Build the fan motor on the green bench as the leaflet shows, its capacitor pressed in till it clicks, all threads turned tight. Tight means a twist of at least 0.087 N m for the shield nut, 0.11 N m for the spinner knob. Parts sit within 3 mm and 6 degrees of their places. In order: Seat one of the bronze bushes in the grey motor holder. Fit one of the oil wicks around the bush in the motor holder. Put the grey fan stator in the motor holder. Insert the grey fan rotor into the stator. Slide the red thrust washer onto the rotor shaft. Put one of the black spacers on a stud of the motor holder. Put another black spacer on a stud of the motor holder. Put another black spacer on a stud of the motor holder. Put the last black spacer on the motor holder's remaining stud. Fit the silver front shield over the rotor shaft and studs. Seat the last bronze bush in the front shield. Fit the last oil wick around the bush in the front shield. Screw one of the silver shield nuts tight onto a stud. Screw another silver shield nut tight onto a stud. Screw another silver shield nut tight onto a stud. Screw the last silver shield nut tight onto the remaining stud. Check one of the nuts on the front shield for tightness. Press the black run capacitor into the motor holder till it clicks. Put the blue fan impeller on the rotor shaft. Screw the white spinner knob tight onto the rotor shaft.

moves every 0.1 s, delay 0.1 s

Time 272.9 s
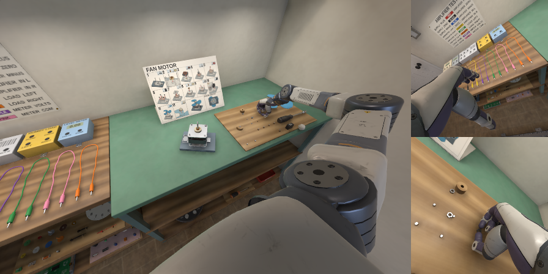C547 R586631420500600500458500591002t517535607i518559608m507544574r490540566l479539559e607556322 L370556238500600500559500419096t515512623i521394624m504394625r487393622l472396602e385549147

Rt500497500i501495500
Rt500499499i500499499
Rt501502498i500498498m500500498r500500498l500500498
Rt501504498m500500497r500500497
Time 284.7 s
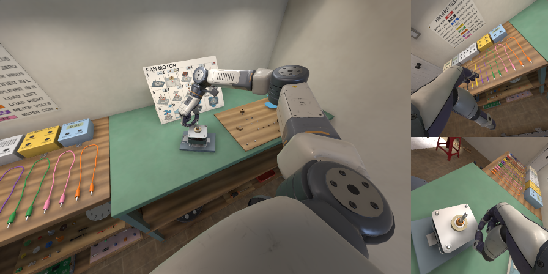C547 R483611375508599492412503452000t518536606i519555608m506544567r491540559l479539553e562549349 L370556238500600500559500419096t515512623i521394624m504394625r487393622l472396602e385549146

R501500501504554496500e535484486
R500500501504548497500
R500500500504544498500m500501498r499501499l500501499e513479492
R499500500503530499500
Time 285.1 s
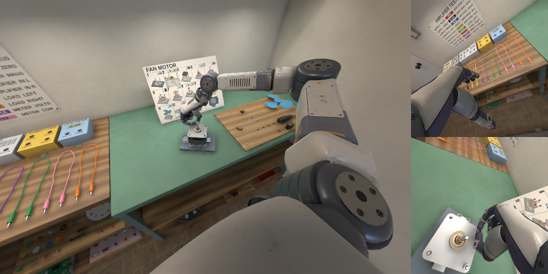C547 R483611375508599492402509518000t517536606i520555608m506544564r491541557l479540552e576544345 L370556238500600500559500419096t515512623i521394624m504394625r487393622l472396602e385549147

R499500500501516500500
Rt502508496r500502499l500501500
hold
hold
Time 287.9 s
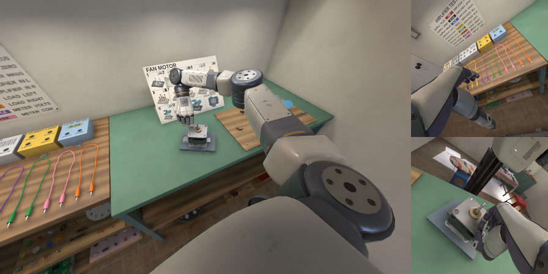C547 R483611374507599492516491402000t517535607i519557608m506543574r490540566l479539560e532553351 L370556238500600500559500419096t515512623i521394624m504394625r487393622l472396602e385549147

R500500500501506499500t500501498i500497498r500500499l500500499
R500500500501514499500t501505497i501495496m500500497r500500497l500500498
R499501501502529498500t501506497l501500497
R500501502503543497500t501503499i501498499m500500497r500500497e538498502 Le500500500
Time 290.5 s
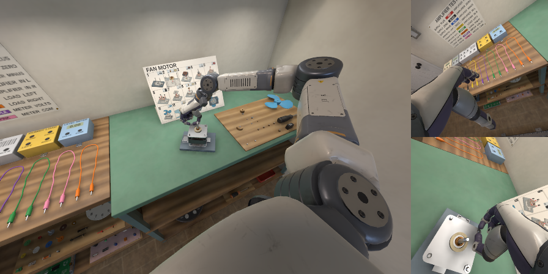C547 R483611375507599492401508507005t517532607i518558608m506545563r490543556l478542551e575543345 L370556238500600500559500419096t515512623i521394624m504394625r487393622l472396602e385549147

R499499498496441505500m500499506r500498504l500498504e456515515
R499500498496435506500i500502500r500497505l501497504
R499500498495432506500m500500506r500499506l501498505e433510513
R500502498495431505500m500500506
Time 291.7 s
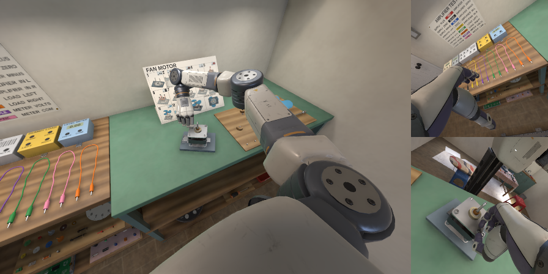C547 R483611373506599492516491402004t517533606i518561608m506543574r490540566l478539559e532553351 L370556238500600500559500419096t515512623i521394624m504394625r487393622l472396602e385549147

R500500501
Rt500502500i500495500
R500500500500501500500t501498500i501494500
R500500500501506499500t501500498i501497498
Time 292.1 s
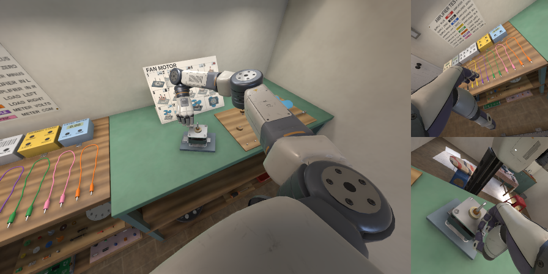C547 R483611374507599492516491402000t517535607i518557609m506543574r490540566l478539559e532553351 L370556238500600500559500419096t515512623i521394624m504394625r487393622l472396602e385549147

R500501500501514499500t501504497i501495496m500500498r500500498l501501498
R500501501502529498500t501509495i501493494m500500497r500500497e523497502 Le500501500
R500501502503543497500m500500497l501501497
R500500502504555495500t501509497i502492496m500500497r500500497
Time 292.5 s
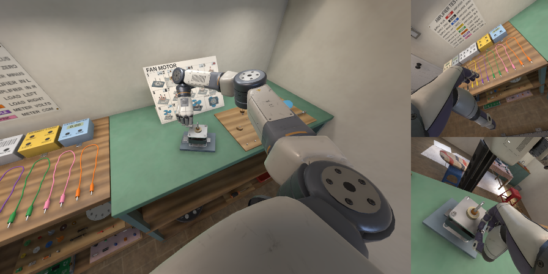C547 R483611374507599492499492400000t518535606i519556607m506543572r490540564l479540558e536553352 L370556238500600500559500419096t515512623i521394624m504394625r487393622l472396602e385549147

R501500502504562495500m500500497r500500497l500500498e562493496
R501499502504567495500t501508497m500500497l500500498
R501500502505567495500m500500497r500500497l500500498
R501500501504563496500e556487485
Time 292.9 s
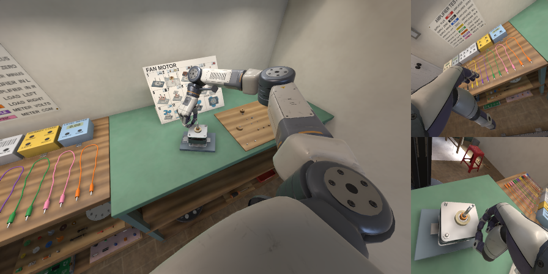C547 R483612374508599492430500429000t517536606i520555608m506543568r490540561l479540555e557550350 L370556238500600500559500419096t515512623i521394624m504394625r487393622l472396602e385549147

R501500501504557497500m500500497r500501497l500501498
R500500501504551497500
R500500500504547497500e520482490
R500500500503542497500m500501498r500501498l500501498
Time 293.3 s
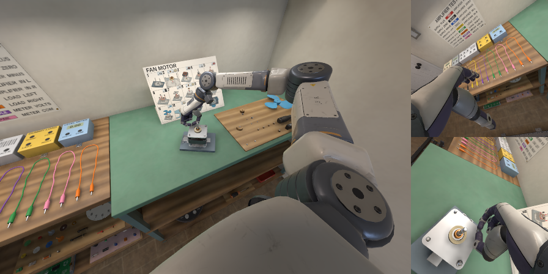C547 R483612375508599492400507497000t517536606i520555607m507543565r490541558l479541553e574545345 L370556238500600500559500419096t515512623i521394624m504394625r487393622l472396602e385549147

R500500500502529499500
R499500500501515499500
Ri500493496m500501499r499501499
R499500500
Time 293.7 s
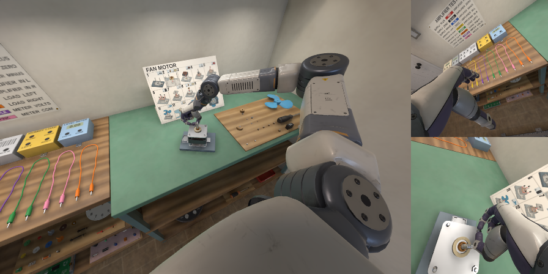C547 R483611375506599492408509537000t517535606i520555607m507544563r490542556l478542551e577540343 L370556238500600500559500419096t515512623i521394624m504394625r487393622l472396602e385549147

R499500500500499500500
hold
hold
hold
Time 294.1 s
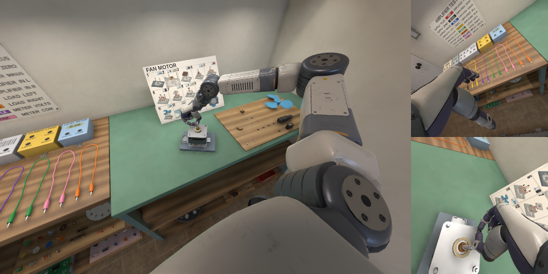C547 R483611375506599492408509538000t517535606i519555608m507545563r490542556l478542551e577540343 L370556238500600500559500419096t515512623i521394624m504394625r487393622l472396602e385549147

Rt501505498i501496498
R499500501500497500500t500501500i500499500
R499500500499484501500t500498500i500502500
R499500500498470502500t500496501i499504499
R499500500497458503500
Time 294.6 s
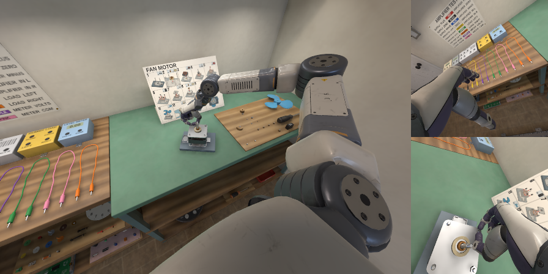C547 R483611375507599492404509527002t517534606i519556608m507545563r490542556l478542551e577541344 L370556238500600500559500419096t515512623i521394624m504394625r487393622l472396602e385549147

R499499500496452504500t500498500i500502500
R499498499496448505500t500501499i500502500m500499502r500499502l500499501
R499498498496442505500m500499506r500499504l500498504e458514514
R499499498496437506500m500498507r501497505l501497504
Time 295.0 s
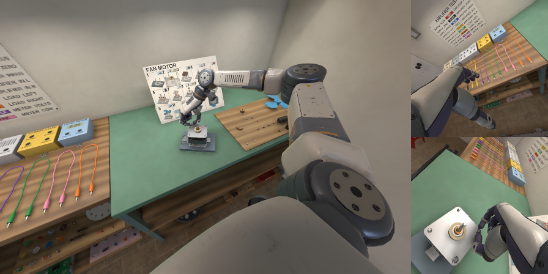C547 R483611374507599492406504465005t517532606i518559607m507545564r490542557l478541551e570547347 L370556238500600500559500419096t515512623i521394624m504394625r487393622l472396602e385549147

R499501498495433506500m500499507r500499506l501499505e434509513
R499502499495431506500i500501501m500500506
R500502499496432505500r500501503l500500502
R501502498496437504500r500500502l500500502e441504499
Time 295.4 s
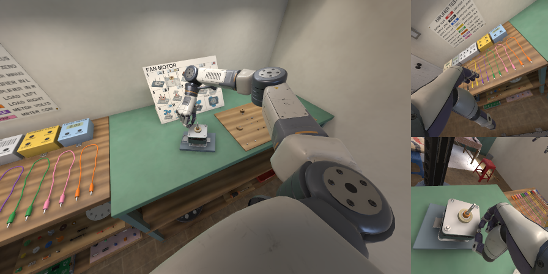C547 R483611374505600492466494406004t517533606i518560608m507543572r490540563l479540557e549551351 L370556238500600500559500419096t515512623i521394624m504394625r487393622l472396602e385549147

R501500499497457502500m500500501r500500502
R501500500499479500500t501501501r500500502l500500502
R501500501
hold
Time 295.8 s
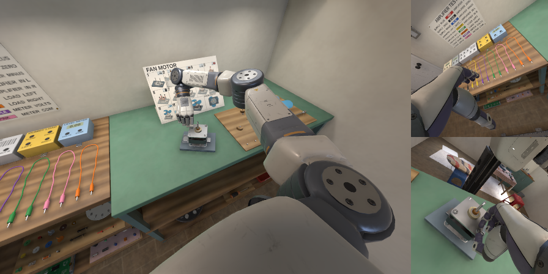C547 R483611373506599491514491401004t517533606i518561608m507543574r490540565l478539559e533553351 L370556238500600500559500419096t515512623i521394624m504394625r487393622l472396602e385549147

Rl501500501
Rt500504500i500495500
hold
Rt500499500i500495500
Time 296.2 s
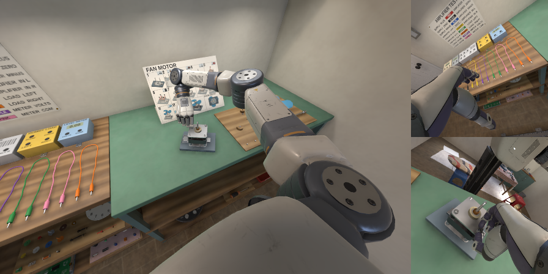C547 R483611374507599492514491401002t518534607i518559608m507543574r490540566l479539560e533552351 L370556238500600500559500419096t515512623i521394624m504394625r487393622l472396602e385549147

R500500500500501500500t500498499
R500500500500504500500t501502498i501497498l500500499
R500500500501509499500t500506496i501494496m500500497r500500497l500500497
R500500501502521498500t501509496i502492495
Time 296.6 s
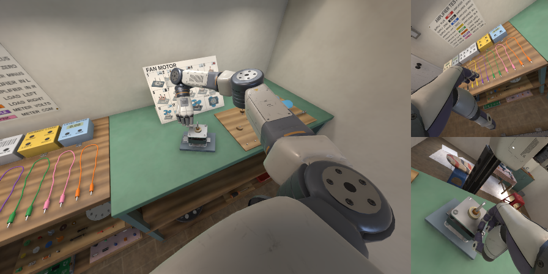C547 R483611374507599492511491401001t518534606i519556608m507543574r490540566l479539559e533553351 L370556238500600500559500419096t515512623i521394624m504394625r487393622l472396602e385549147

R500500501503535497500m500500497r500500497
R500500502503549496500i502492496m500500497r500500497l501501498e546496501
R501500502504559495500t501508496m500500497l501501498
R501501502504564495500m500500497r500500497l501501498e564490493
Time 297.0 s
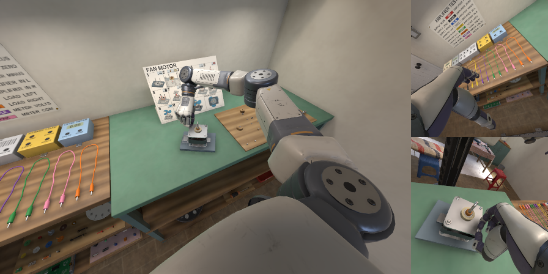C547 R483612374507599492464496407000t518535606i520556608m507543570r490540562l479540556e543553352 L370556238500600500559500419096t515512623i521394624m504394625r487393622l472396602e385550147

R501500502505567495500m500500497r500500497l500500498
R501500501504564496500
R501500501504560496500t501508497i500492496m500500497r500501497l500500498e549485485
R501500501504555497500
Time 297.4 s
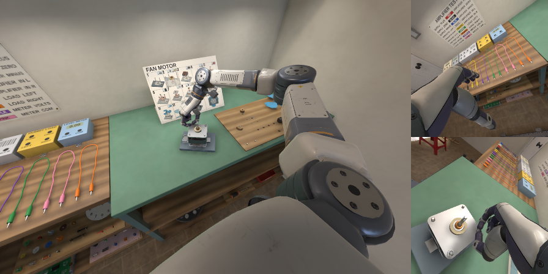C547 R483611375508599492407505464000t517535606i520555608m507544566r490540559l479540554e565549348 L370555238500600500559500419096t515512623i521394624m504394625r487393622l472396602e385549147

R501500500504550497500
R501500500504545497500t502509496m500501498r499501499l500501498
R500500500502535498500e509484494
R500500500501520499500
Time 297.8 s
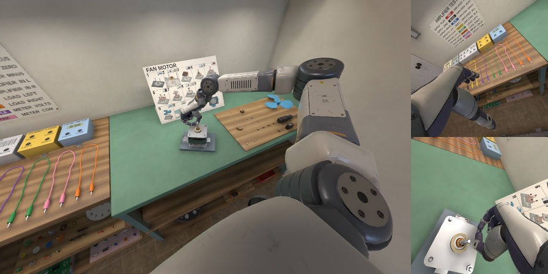C547 R483611375507599492404509527000t517536606i519555608m507544564r490542557l479541552e577543344 L370556238500600500559500419096t515512623i521394624m504394625r487393622l472396602e385549147

R499500500m500501499r500501499
hold
hold
Rt501505498i501496498
R499500500500497500500t500501500i500499500
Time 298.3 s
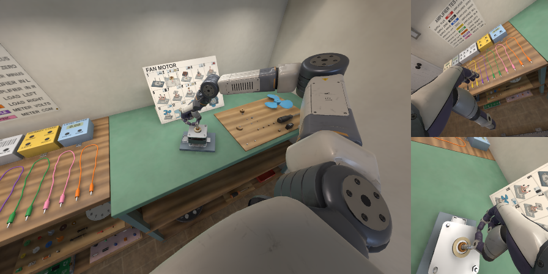C547 R483611375506599492408509537000t518536606i519555608m507545562r490543556l478541551e577540343 L370556238500600500559500419096t515512623i521394624m504394625r487393622l472396602e385549147

R499500500499484501500t500498500i500502500
R499500500498470502500t500496501i499504499
R499500500497459503500i500503499
R499499500497453504500t500498500
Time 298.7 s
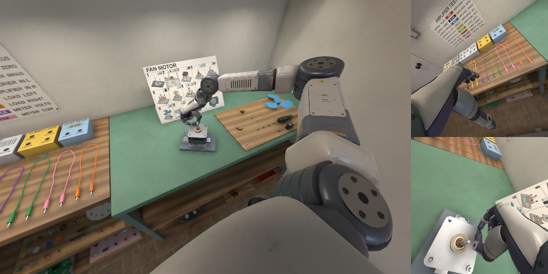C547 R483611375507599492401508514004t518533607i519557608m507545562r490543556l478541551e577542344 L370556238500600500559500419096t515512623i521394624m504394625r487393622l472396602e385549147

R499499499496448505500t500500499i500503500m500499503r500499502l500499501
R499499498496442505500t500502499m500498507r500499504l501497503
R499500498495437505500i499502500m500498507l500498505e444513515
R499500498495433506500t500501500m500499507r500499506
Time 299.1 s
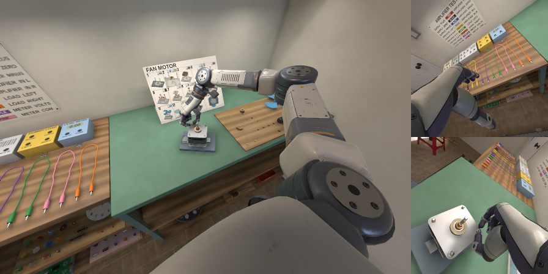C547 R483611374507599492415502447004t517533606i519561608m507544567r490541559l479539553e566549348 L370556238500600500559500419096t515512623i521394624m504394625r487393622l472396602e385549147

R499501499495432506500m500500505r500499505l500500503e430508509
R500502498496432505500m500501503r500499505l500501503
R501502499496437504500m500500502r500500502l500501503e439502499
R501501499497457502500r500500502l501500502
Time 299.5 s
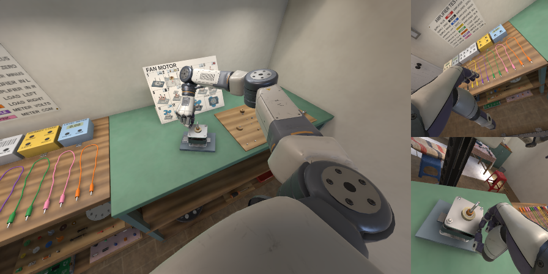C547 R483611374506600492486493401004t518533606i518561608m507543573r490540565l478539557e543553352 L370556238500600500559500419096t515512623i521394624m504394625r487393622l472396602e385549147

R501500500499480500500l501500501
hold
Rl500500501
hold
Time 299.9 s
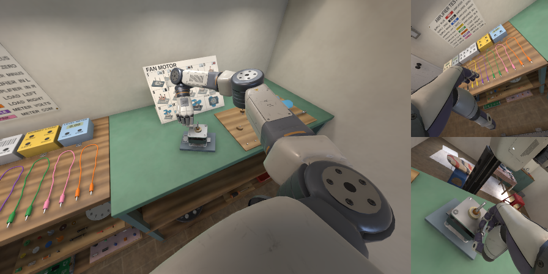C547 R483611373507599492513491401004t517533606i518561608m507543573r490540566l479539559e533553351 L370555238500600500559500419096t515512623i521394624m504394625r487393622l472396602e385549147

Rt500505500i501495500m499501501
hold
Rt500501500
Rt500498499i500495500
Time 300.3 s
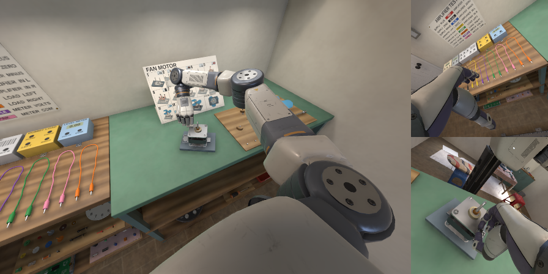C547 R483611374507599492513491401000t517535607i519557608m506544574r490540566l479539560e533552351 L370555238500600500559500419096t515512623i521394624m504394625r487393622l472396602e385549147

R500500500500503500500t500500499i500498499
R500500500501509499500t501505497i501496497m500500498r500500498l500500498
R500501501502521498500t501509496i501494496m500500497r500500497l501500497
R500501501503535497500t501507497i501495497
